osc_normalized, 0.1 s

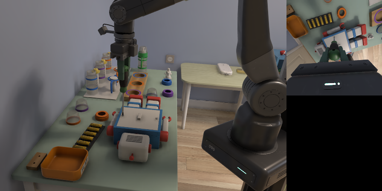R 381 -345 252, 0 -1 -100, -82 -58 0, 31. Base. Camera 776 386 585, -49 -75 -45, -85 53 4

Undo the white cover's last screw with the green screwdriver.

[-0.001, 0.000, 0.037, 0.011, -0.001, -0.038, 0.61, 0.000, 0.000, 0.000]
